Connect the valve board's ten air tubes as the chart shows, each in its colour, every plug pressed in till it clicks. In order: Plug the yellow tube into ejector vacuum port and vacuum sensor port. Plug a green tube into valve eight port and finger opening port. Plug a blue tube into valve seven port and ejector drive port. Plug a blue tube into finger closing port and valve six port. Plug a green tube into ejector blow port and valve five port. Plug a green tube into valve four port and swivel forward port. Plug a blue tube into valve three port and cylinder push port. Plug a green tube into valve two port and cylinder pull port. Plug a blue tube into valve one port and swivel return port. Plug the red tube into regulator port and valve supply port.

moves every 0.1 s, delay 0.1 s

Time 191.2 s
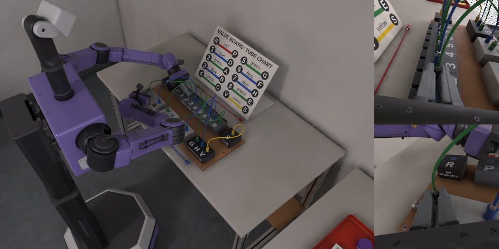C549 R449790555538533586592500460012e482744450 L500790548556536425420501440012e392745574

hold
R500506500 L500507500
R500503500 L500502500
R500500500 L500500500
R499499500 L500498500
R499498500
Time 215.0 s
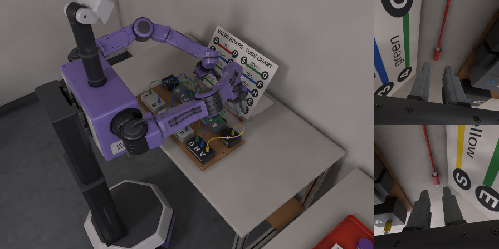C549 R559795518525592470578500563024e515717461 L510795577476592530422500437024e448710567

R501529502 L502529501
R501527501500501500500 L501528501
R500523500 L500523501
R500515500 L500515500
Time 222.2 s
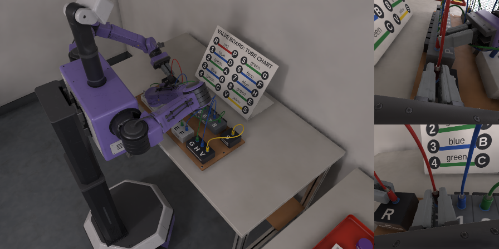C549 R489789564558535574578500438012e505721475 L475788582556534425420501440012e378725601

R501514499 L500515500
R501514500
hold
hold
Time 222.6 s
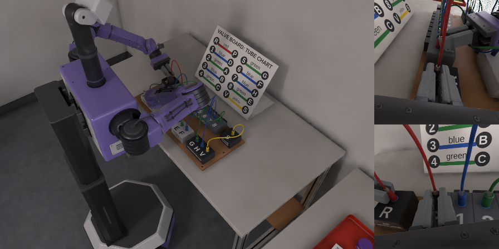C549 R489790564558534574578500438012e505722475 L475790581556534425420501440012e379725601

L500509500
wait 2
R501506500 L500506500
R501503500 L500502500
R501500500 L500500500
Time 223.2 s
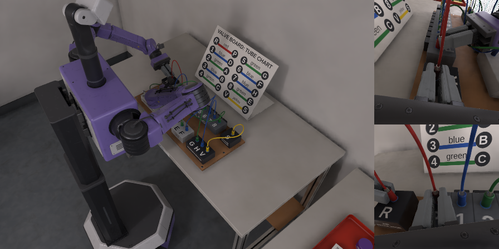C549 R489790564558534574578500438012e505722475 L475790581556534425420501440012e378725601

R501499500 L500498500
R501498500
hold
hold
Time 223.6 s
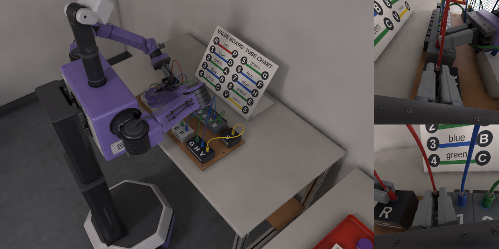C549 R489790564558536573579500438012e505721475 L476790581555535425420500441012e378725601

hold
R500499500 L500499500
R501501500501500499512 L500500500499500500512
L500501500
hold
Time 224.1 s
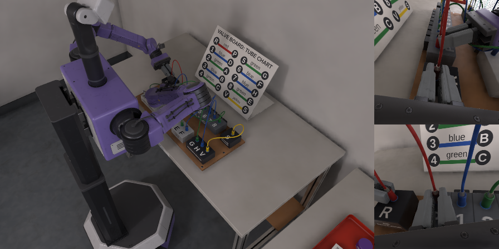C549 R489790564558536573578500438024e505721475 L476790581555535425420500441023e378725601

R500502500500500500500
R499500499 L499501500
R494496493499500501500 L495496504
R488490486497500502500 L490490507
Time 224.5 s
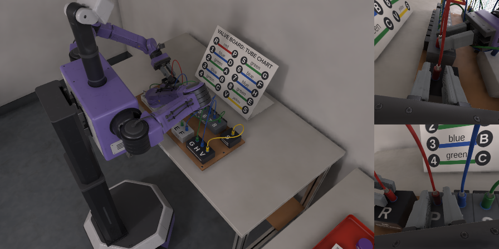C549 R489791564558536573578500438024e505721475 L475790582555535424420499441024e378725601

R480482478495500504500 L484481510501500500500
R474474472492500506500 L479474510
R468467467489500508500 L474467508
R465461464487500510500 L472461506
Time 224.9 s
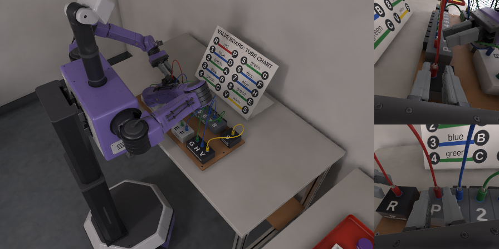C549 R484786558556542571579500438024e507715473 L471785584556536425420500441024e371723600

R462457462485500511500 L470457504
R461455461484500512500 L470455502501501501500
R460454461482500513500 L470454500
R459453461482500513500 L470453499
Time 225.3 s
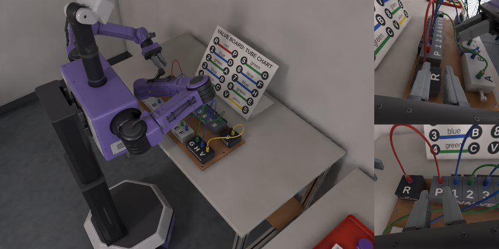C549 R473773547550558564578500438024e509706468 L462773586555536425420500441024e359721596

R459452462481500514500 L471452498
R459452461481500514540 L471452498500500500540
R460452462481500514540 L471451497501500501540
R461453463482500514540 L471452497501500501540
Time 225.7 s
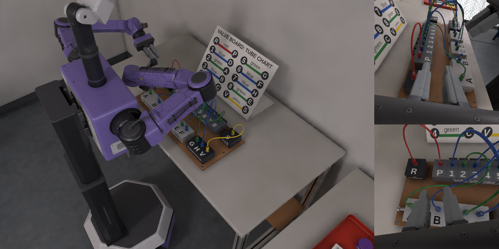C549 R461759536541575552578500438054e509700466 L454759586555537425419500441045e348723591

R470463471486500511530 L473455496501501501534
L476460496
L483471497
R497496497
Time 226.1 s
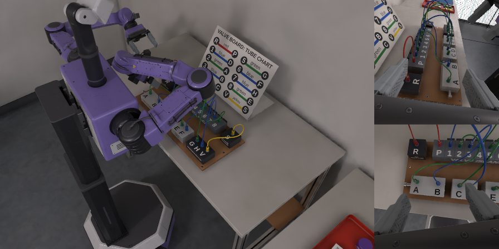C549 R452749528533585541579500438094e508697466 L446746585555539426419500441094e341725586

R499499499499500501500
hold
hold
hold
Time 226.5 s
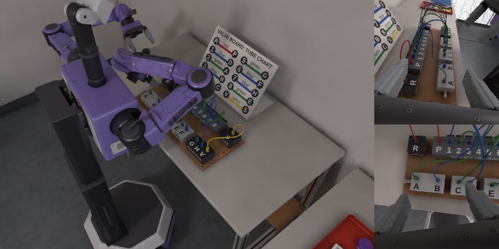C549 R452748527532586540579500438094e508697466 L444743584554539425419500441094e341725585

hold
hold
hold
hold
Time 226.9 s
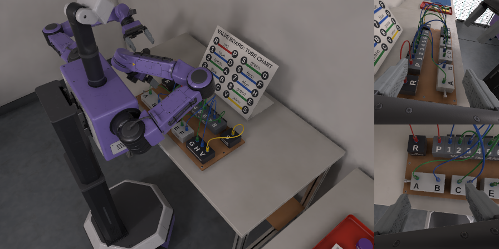C549 R452748527531586540579500438094e508697466 L444743584554538425419500441094e341725585

hold
hold
hold
hold
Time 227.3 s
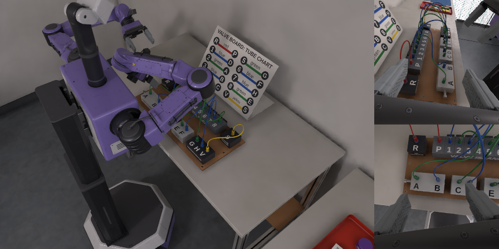C549 R452748527531586540579500438094e508697466 L444743584554538425419500441094e341725585

done
